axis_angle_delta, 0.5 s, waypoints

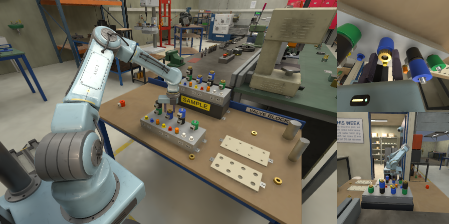R 586 67 112, 0 0 -100, 57 -82 0, 35. Base. Camera -3 -343 572, 67 50 -55, 60 -80 0

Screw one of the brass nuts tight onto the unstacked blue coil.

position: 0.6 1.6 0.2; rotation: 0.01 0.00 1.00 64.8
base: 0.0 0.0 0.0
